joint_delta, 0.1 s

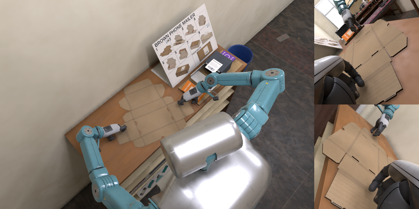R joints 25 79 -49 108 111 -32 -60, 389 -318 13, 8 11 -99, 50 85 13, 27, tips 16 18 106, 16 77 108, 6 43 74. L joints 55 11 -37 50 80 -82 -84, 528 74 1, -3 -17 -99, 16 97 -17, 28, tips 16 -17 106, 16 -77 108, 6 -44 74. Torso joints 333. Base. Camera -9 198 1223, 38 -29 -88, -69 -72 -6

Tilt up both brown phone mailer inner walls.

R478499516487563500434501t499499501i500500500m500500500 L501499501498501498500501t500501501i500500500m499500500 B500500500
